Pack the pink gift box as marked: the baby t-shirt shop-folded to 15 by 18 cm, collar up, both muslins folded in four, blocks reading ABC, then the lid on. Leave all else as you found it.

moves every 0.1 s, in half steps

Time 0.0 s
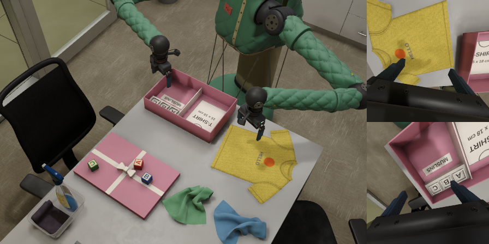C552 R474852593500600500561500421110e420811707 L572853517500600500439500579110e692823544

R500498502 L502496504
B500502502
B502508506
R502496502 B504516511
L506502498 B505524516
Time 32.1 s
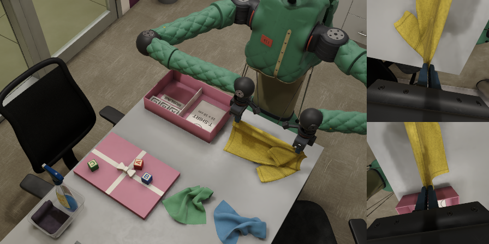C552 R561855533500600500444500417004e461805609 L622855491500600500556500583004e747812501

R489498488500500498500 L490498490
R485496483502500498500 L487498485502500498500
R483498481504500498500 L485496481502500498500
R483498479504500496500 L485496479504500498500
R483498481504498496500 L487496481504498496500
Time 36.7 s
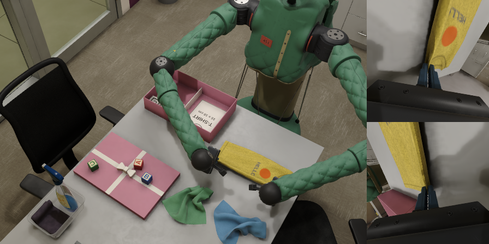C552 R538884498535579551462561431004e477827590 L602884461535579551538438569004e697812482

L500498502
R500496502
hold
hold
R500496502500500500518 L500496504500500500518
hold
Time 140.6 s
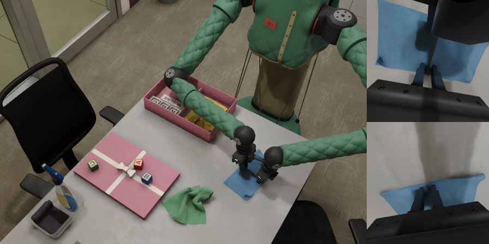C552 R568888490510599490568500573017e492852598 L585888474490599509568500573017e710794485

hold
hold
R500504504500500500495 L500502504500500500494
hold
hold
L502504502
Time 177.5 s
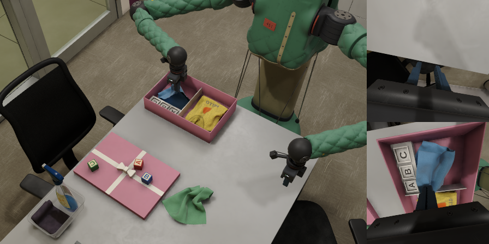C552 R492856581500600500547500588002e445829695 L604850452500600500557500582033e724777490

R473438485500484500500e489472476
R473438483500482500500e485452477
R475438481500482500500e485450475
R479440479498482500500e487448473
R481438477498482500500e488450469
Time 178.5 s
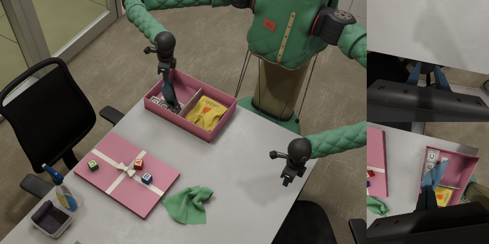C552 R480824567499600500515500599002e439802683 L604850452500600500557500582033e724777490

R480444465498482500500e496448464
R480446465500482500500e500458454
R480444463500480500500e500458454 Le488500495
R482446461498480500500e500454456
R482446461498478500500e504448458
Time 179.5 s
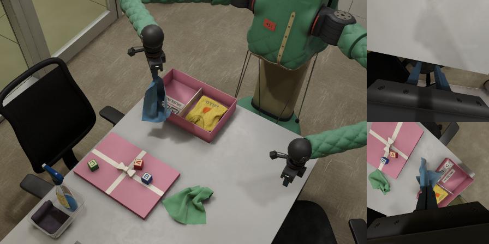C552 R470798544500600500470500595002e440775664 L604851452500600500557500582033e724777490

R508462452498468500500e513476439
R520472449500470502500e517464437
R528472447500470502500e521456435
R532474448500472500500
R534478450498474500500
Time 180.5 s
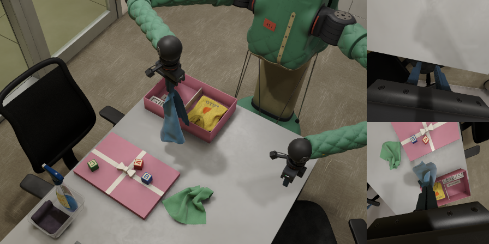C552 R488787514499600500427499568002e451759634 L604851452500600500557500582033e724777490

R546488456500478500500e531490436
R548492456500476500500e533498432
R548494456500478500500
R546494458498480500500
R550496460498478500500
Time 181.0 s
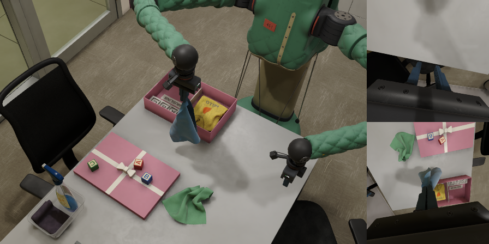C552 R501786501499600500414499551002e459756620 L604851452500600500557500582033e724777490

R550496460500480500500
R552496459500480500500
R552498457498480500500
R550498460498480500500
R548496462500482500500
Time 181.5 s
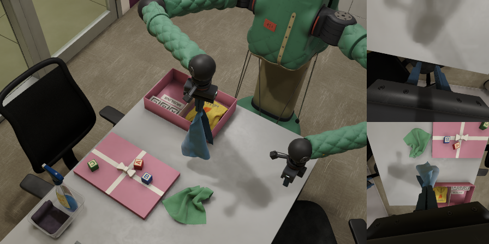C552 R515786489499600500406499534002e468756606 L604851452500600500557500582033e724777490

R552496461500482500500
R554498459500484500500
R552498461498484500500
R554496461498484500500
R552496463500486500500
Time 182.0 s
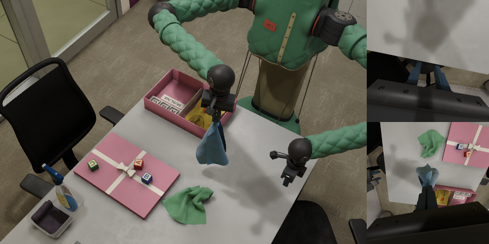C552 R530785477499600500402499519002e479755593 L604851452500600500557500582033e724777490

R552496463500486500500
R550496466498488500500
R547496470498490500500
R541496476500492500500
R533496480500494498500
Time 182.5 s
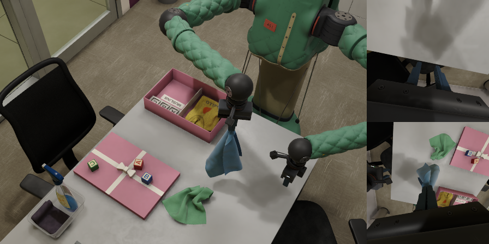C552 R543785468499600500400499510002e491754582 L604851452500600500557500582033e724777490

R523498485498494500500
R516498491498496500500
R510496498
hold
hold
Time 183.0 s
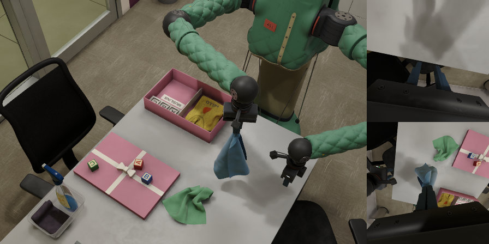C552 R546786466499600499400499508002e494755580 L604851452500600500557500582033e724777490

R500496504
hold
hold
hold
hold
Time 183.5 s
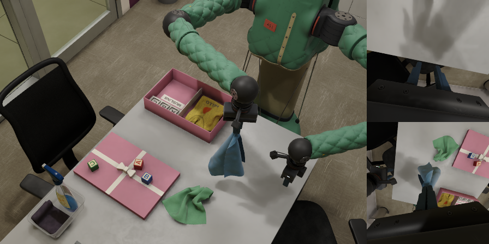C552 R546785465499600499400499508002e494754580 L604851452500600500557500582033e724777490

hold
hold
R498496504
hold
hold
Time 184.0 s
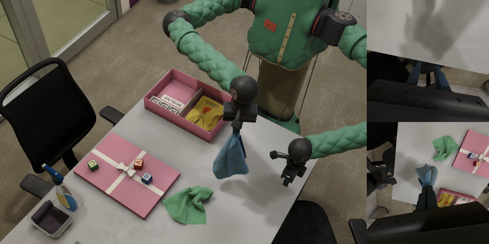C552 R546785466499600499400499508002e494754580 L604851452500600500557500582033e724777490

hold
hold
hold
hold
hold
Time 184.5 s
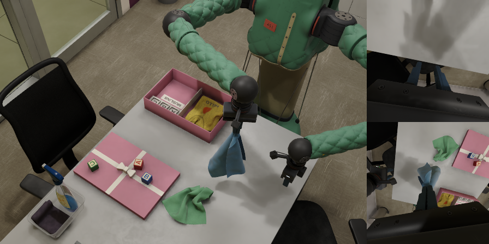C552 R546785466499600499400499508002e494754580 L604851452500600500557500582033e724777490

hold
hold
hold
hold
hold
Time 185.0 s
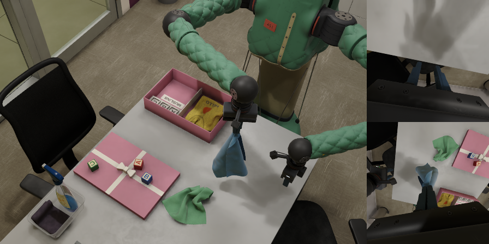C552 R546785466499600499400499508002e494754580 L604851452500600500557500582033e724777490

hold
hold
hold
hold
hold
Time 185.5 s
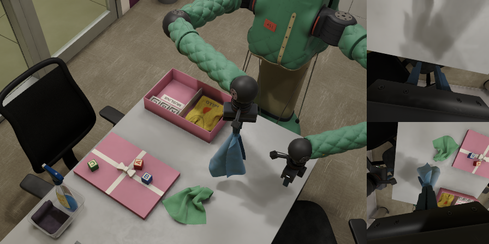C552 R546785466499600499400499508002e494754580 L604851452500600500557500582033e724777490

hold
hold
hold
hold
hold
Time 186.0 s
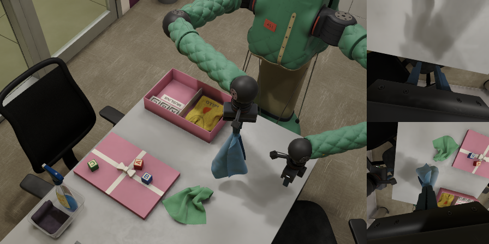C552 R546785466499600499400499508002e494754580 L604851452500600500557500582033e724777490

hold
hold
hold
hold
hold
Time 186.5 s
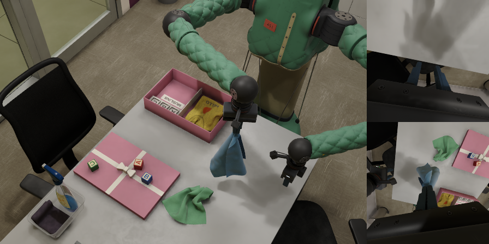C552 R546785466499600499400499508002e494754580 L604851452500600500557500582033e724777490

hold
hold
hold
hold
hold
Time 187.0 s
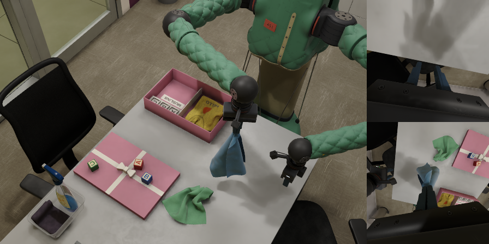C552 R546785466499600499400499508002e494754580 L604851452500600500557500582033e724777490

hold
hold
hold
hold
hold
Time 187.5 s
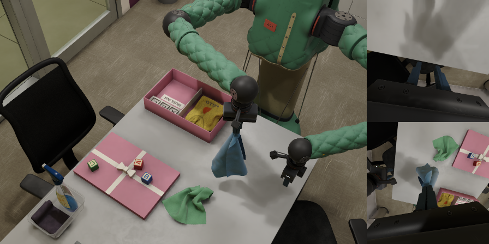C552 R546785466499600499400499508002e494754580 L604851452500600500557500582033e724777490

hold
hold
hold
hold
hold
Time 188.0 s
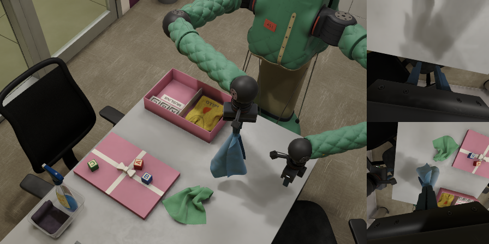C552 R546785466499600499400499508002e494754580 L604851452500600500557500582033e724777490

hold
hold
hold
hold
hold
R502498506
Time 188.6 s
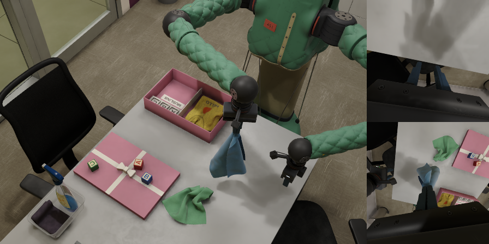C552 R546785466499600499400499508002e494754580 L604851452500600500557500582033e724777490

R506502506 L498496504
R510508504500502500500 L496496506
R516512503500504500500 L496496506
R524516503500506500500 L496496506
R528522505500506500500 L496496508
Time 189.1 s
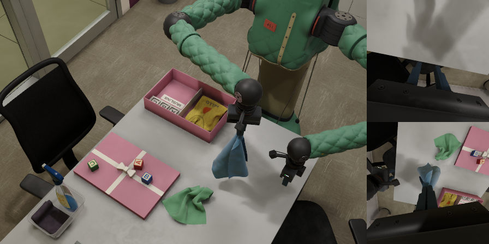C552 R551789466499600500401499511002e495756579 L603850453500600500557500582033e723777490

R532530508500508500500 L494496508
R531534515500508498500 L492498508
R529538521500508498500 L492496508
R525540527500508500500 L492496506
R525540531500508500500 L494496506
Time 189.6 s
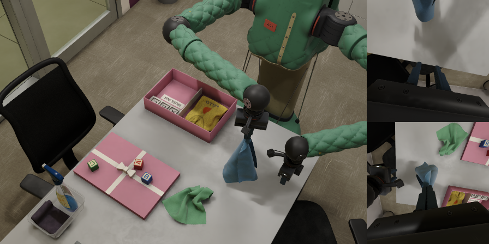C552 R559800470499600500402499519002e494761578 L601851454500600500557500582033e722777489

R523536531500508500500 L496496506
R525538531500508500500e498524496 L494496504
R526540533500508500500e498524496
R522538533500506498500e498522496 L494498502
R522536533500506498500e498526496 L494498504
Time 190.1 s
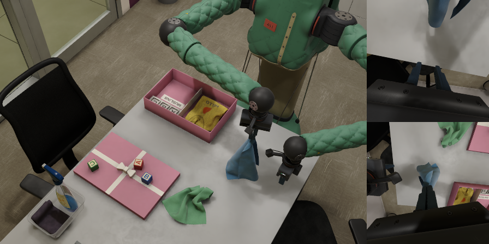C552 R566812478500600500403500525002e490765580 L600851455500600500557500582033e721777489

R522534533500506500500e500528494 L494496504
R526538535500506500500 L494496502
R526538535500506500500 L494496502
R524538535500506500500 L494496502
R522536535500506500500 L494496502
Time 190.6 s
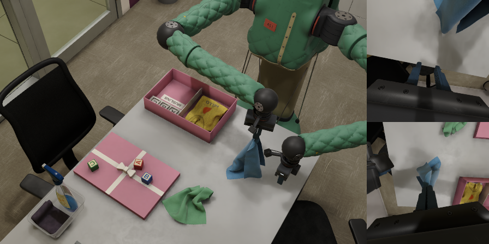C552 R572823487499600499405499531002e488770581 L598851455500600500557500582033e720777488

R522536535500506498500 L494496502
R524536535500506498500 L494496502
R522536535502506500500 L494496502
R522536537502506500500 L494496504
R524536537500506500500 L494498504
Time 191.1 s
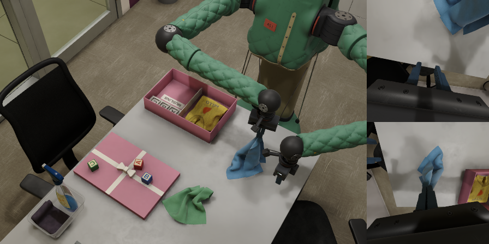C552 R578834496500600500407500537002e486775582 L597851455500600500557500582033e718777488

R524536537500506500500 L492498504
R522534535500506500500 L490498504
R522536537500508500500 L490498504
R522536537500508500500 L490498506
R524536537500506500500 L490500506
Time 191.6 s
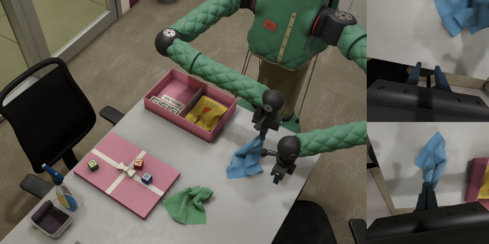C552 R585844505499600500410499543002e485780582 L594851455500600500557500582033e716777487

R524534535500506498500 L490500506
R522536535500506500500 L490502506500498500500
R522534537500506500500 L490502506
R524534537500508500500 L490502506
R524534537500508500500 L488502507
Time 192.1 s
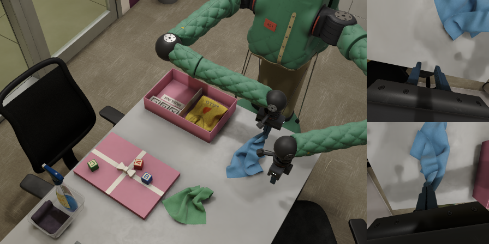C552 R591855514499600500413499548002e485786581 L592853456500600500556500583033e714778486

R522534537500506500500 L488502507
R522536537500506500500 L488502509
R522536537500506500500 L486504509
R522532535500506500500 L486504509
R519528531500506500500 L488504507
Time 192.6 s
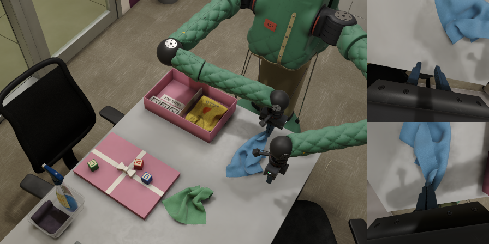C552 R597865523499600500415499553002e487792580 L588854458500600500556500583033e711778485

R517524529500506498500e506516496 L492502506
R515520525e506514496 L494500506e482502495
R511512518500502500500e506518496 L494500506e482500495
R507508514 L494498504
R504506510500502500500
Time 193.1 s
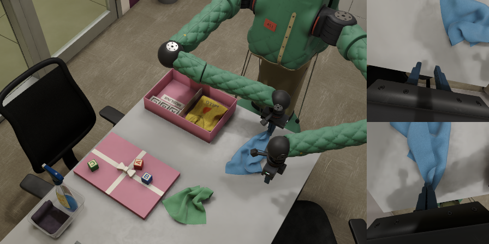C552 R600870528500600500417500556002e488795579 L587856458500600500556500583033e709778485

L498496502
hold
hold
hold
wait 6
R498494504498498500500 L500496506500502500500
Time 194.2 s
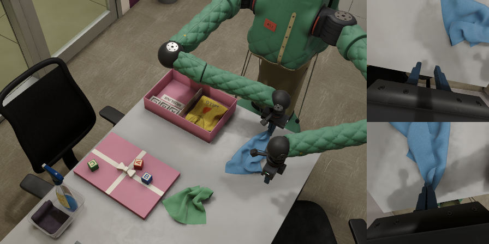C552 R601870528500600500417500556002e488795579 L587856458500600500556500583033e709778485

R494490504498496500500 L500496510500504500500
R490484506500492500500 L503498514500508500500
R486480509500490500500 L505500520500512500500
R482474511500486500500 L505500526500516500500
R478468511500480500500 L505500530500520500500
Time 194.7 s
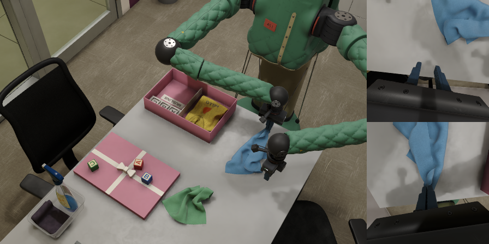C552 R597865530500600500412500547002e485792582 L588856463500600500565500576033e710778485

R475466513500478500500 L506502532500522500500
R471468513500476500500 L508504534500524500500
R469470512500474500500 L508504536500526500500e500504500
R471474513502474500500 L506504534500526500500e500500500
R467476514502474500500 L506504536500526500500
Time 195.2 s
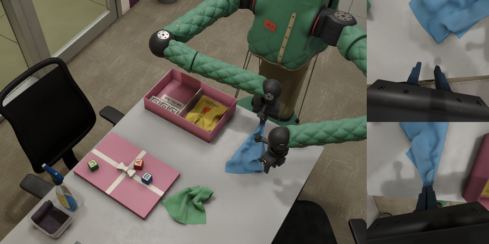C552 R589858533500600500403500525002e478787588 L590858472500600500581500558033e713779486

R465478512500472500500 L506506536500526500500
R463478512500472500500 L506506534500526500500
R465480512500472500500e477486525 L508508534500526500500
R462482510500472500500 L508508534500526500500
R462484510500472500500 L506508534500526500500
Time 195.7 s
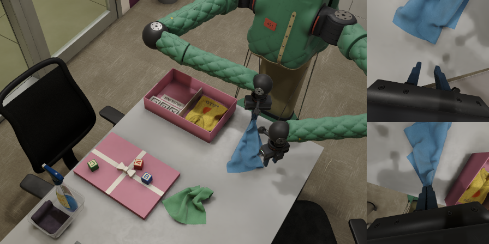C552 R579853535500600500400500498002e471782596 L592861480500600500593500536033e715779486

R460488510500472500500 L506512534500526500500
R460486508500474502500 L505508530500524500500
R460486508500474502500 L505508530500524500500
R462488508500474500500 L503508528500524500500
R466492508500478500500 L503508526500520500500
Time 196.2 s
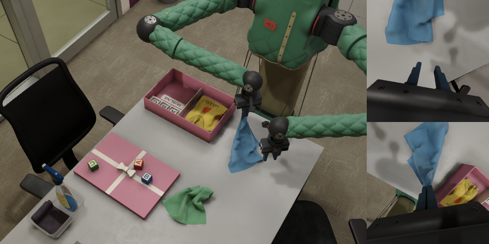C552 R568851537499600500404500473002e464781604 L593864488500600500599500513033e716781487

R474496507500480500500 L503506522500516500500
R484496505500488500500 L503504514500510500500
R488496503500492500500 L500502508500506500500
L500498506
hold
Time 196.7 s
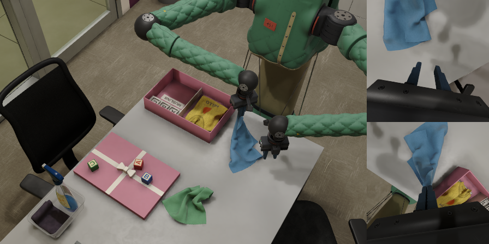C552 R565850537499600500406500465002e462781608 L593866490500600500600500507033e717782487

hold
R500498504
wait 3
R500498502500502500500 L498498504500498500500
R500500504500506500500 L496498504500494500500
R500502504498512500500 L492500506500488498500
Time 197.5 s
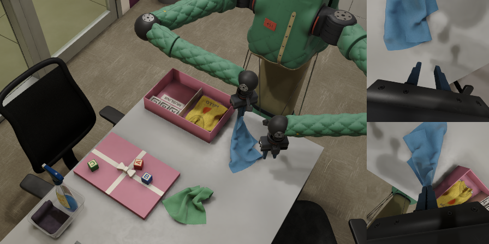C552 R565851537499600500405500468002e462781608 L593866491500600500599500510033e716782487

R500504506498516500500 L488502511500482498500
R500504506500522500500 L483504513500478500500
R500506506500526500500 L481504515500474500500
R500508506500528500500 L481504515500470500500e470504491
R500508508500528500500e498508500 L481506515498470500500e470502491
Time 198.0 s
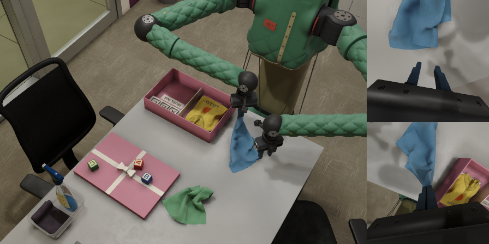C552 R565853538499600500400499491002e462783608 L588868494500600500594500534033e711783485

R500506508500528500500e502506498 L481506515498470500500e470506491
R500506508500528500500 L481506515500470500500
R500508508500528500500 L481508515500470500500
R500506508498526500500 L481508515500470500500
R500506508498526500500 L481510517500468500500
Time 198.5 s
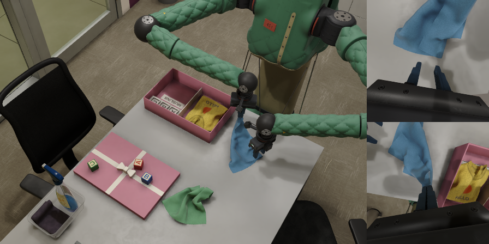C552 R565856540499600500401499516002e461784608 L583871497500600500581500559033e705784483

R500504508500526500500 L483510517500468500500
R500504508500526500500 L483510517500470500500
R502506508500524500500 L483512519500470500500e472506493
R500506508500524500500 L485512519498470500500
R500504508500524500500 L485512519498470500500
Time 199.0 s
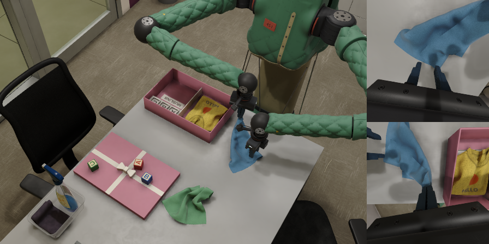C552 R565858541499600500408499540002e461786609 L578875502500600500560500580033e699786482

R500504508500524500500 L485512519500470500500
R500504508500522500500 L487512519500472500500
R500502508498518500500 L489510517500476500500
R500500506498514500500 L491508514500482500500
R500500504500510500500 L494504510500488500500
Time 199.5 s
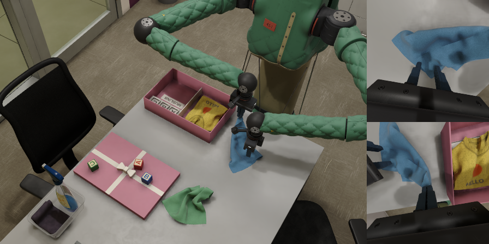C552 R565859542499600500416499555002e461787609 L575878505501600500540500591033e694789481

L496502508500492500500
R500498502500502500500
hold
hold
L500500502
L500504500500502500500
